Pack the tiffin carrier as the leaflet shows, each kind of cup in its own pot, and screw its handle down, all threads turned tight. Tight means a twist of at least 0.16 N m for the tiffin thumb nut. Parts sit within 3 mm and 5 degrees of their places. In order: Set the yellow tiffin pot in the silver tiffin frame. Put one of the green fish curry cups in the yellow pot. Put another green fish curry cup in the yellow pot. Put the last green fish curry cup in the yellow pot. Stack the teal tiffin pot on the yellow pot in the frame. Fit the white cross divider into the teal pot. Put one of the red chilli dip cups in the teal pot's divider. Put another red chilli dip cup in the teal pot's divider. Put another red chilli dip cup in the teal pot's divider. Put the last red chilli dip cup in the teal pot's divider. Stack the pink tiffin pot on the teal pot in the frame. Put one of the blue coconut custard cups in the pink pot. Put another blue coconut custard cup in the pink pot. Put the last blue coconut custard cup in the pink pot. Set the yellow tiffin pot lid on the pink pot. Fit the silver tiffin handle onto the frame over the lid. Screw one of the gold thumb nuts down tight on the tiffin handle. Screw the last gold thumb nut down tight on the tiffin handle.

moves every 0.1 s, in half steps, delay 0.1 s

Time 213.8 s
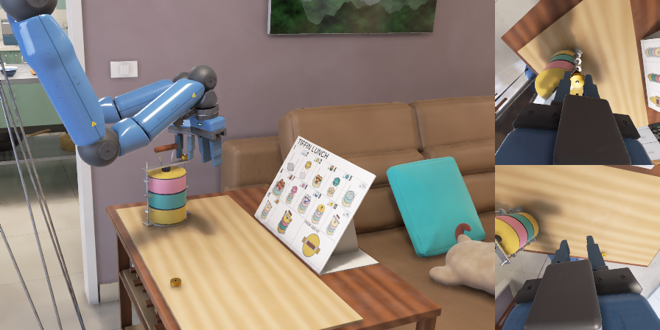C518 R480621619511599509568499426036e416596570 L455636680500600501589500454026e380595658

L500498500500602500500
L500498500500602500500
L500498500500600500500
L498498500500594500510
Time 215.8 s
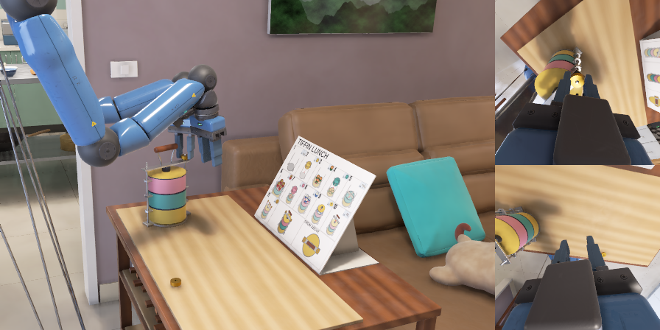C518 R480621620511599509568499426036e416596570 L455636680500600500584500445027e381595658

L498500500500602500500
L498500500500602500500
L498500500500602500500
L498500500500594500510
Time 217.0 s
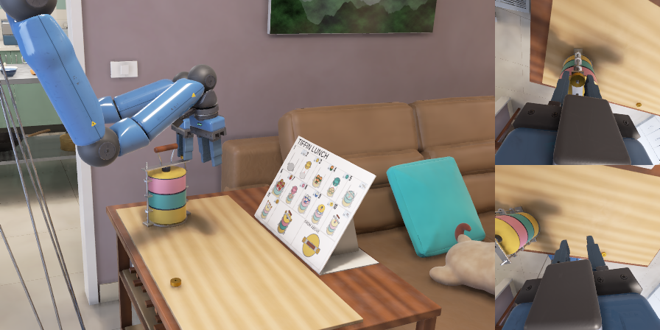C518 R480621620511599509568499426036e416596570 L455636680500600501569501428032e381595658

L500498500500400498500
L500498500500406500487
L500500500500442500500
L500500500500488500500
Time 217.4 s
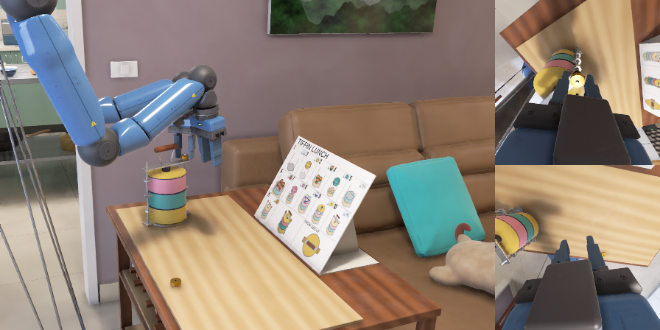C518 R480621619511599509568499426036e416596570 L455636680500600501599500489032e381595658

L500500500500540500500
L500500500500580500500
L500500500500598500500
L500500500500602500500
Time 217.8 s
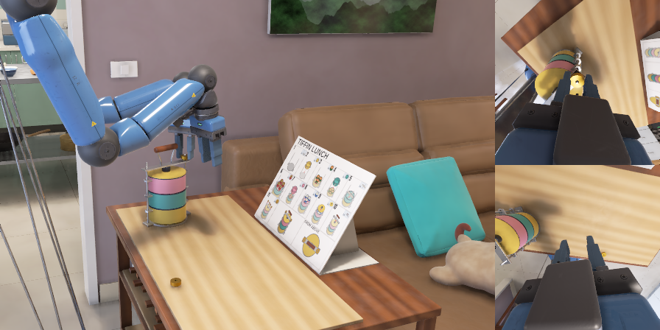C518 R480621619511599509568499426036e416596570 L455636680500600501588500453027e381595658

L498500500500602500500
L498500500500600500500
L498498500500600502500
L498498500500594502510
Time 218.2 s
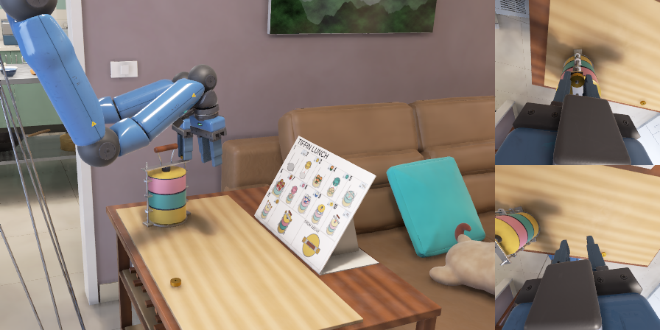C518 R480621619511599509568499426036e416596570 L455636680501600500531500405027e380595658

L498498500500558500505
L498498500500514500500
L498498500500460500500
L500498500500418500500
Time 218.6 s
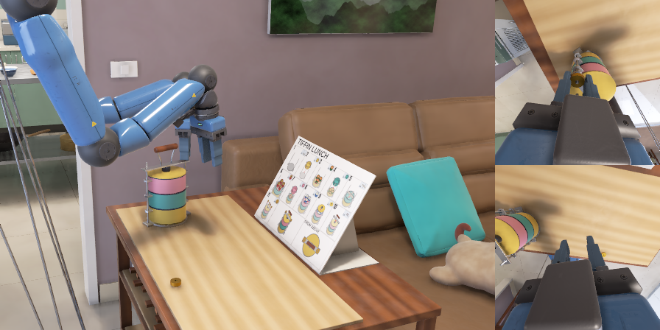C518 R480621619511599509568499426036e416596570 L455636680500600500510500400032e380595658

L500500500500402500500
L500500500500400500500
L500500500500398500500
L500500500500398500500
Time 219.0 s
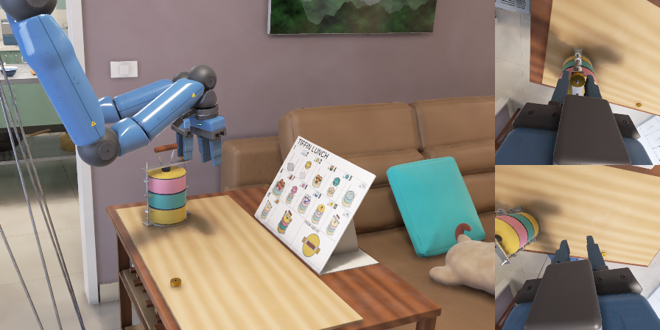C518 R480621619511599509568499426036e416596570 L455636680500600500576500434032e380595658

L500500500500400500500
L500498500500406500500
L500498500500442500500
L500500500500480500500
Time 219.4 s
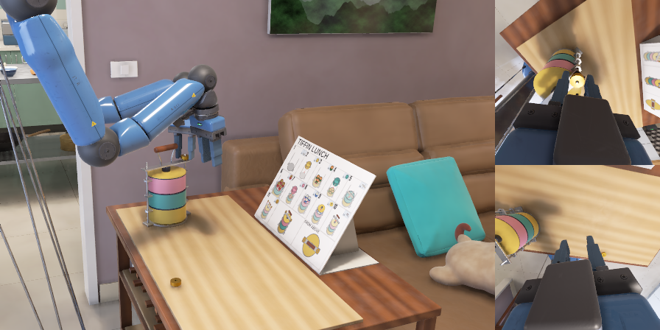C518 R480621619511599509568499426036e416596570 L455636680500600500599500489032e381595658

hold
hold
L500498498500502498487
L500498498500510498500
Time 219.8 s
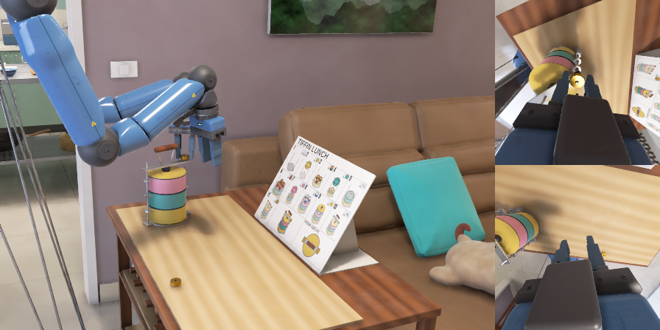C518 R480621619511599509568499426036e416596570 L455636680500600500600500493032e381595658

L498498498500544500500
L498498498500580500500
L500500500500598500500
L500500500500600500500
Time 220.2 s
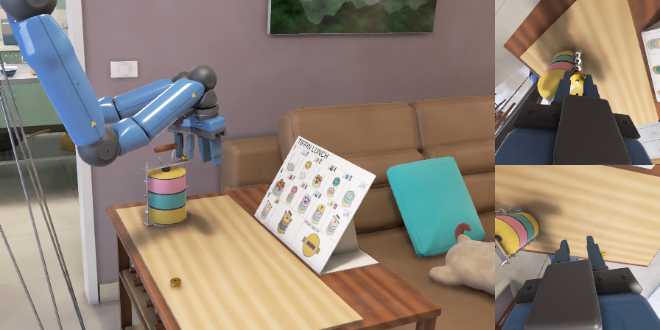C518 R480621619511599509568499426036e416596570 L455636680501600500583500444025e380595658

L500500500500600500500
L500500500500602500500
L500500500500602500500
L500500500502594500510
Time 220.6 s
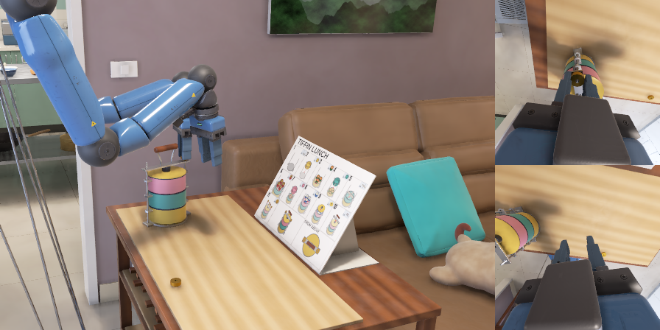C518 R480621619511599509568499426036e416596570 L455636680500600500521500402025e380595658

L500500500502558500507
L500500498500512500500
L500500498500460500500
L500500500500418500500
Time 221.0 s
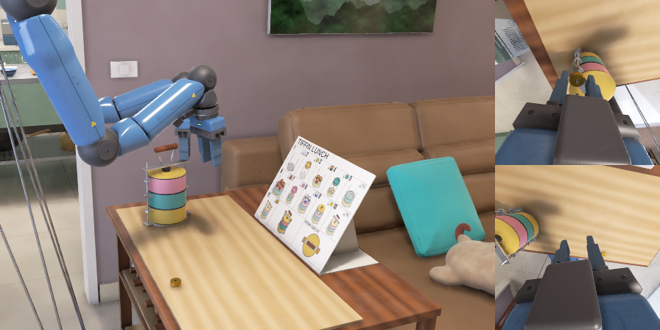C518 R480621619511599509568499426036e416596570 L455636680500600500509500400032e380595658

L500500500500400500500
L500498500500398500500
L500498500498400500500
L500500500498400498500
